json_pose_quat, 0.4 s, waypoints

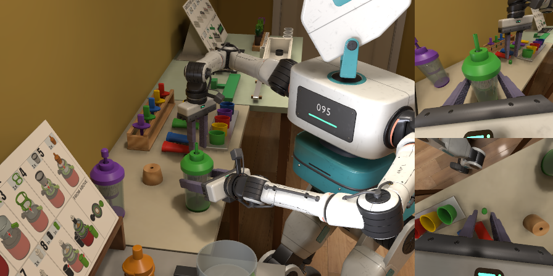R 286 -387 812, 0 0 -100, 98 17 0, 38. L 433 -186 854, 3 -94 -34, -100 -3 0, 78. Base. Camera 1133 820 1663, -52 -70 -49, -80 60 -1
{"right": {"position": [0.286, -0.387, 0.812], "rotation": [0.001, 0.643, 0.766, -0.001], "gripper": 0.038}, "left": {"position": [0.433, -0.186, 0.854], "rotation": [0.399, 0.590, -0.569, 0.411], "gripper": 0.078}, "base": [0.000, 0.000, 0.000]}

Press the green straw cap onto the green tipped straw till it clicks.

{"right": {"position": [0.287, -0.386, 0.779], "rotation": [0.002, 0.643, 0.766, -0.001], "gripper": 0.000}, "left": {"position": [0.433, -0.187, 0.854], "rotation": [0.400, 0.590, -0.569, 0.411], "gripper": 0.072}}
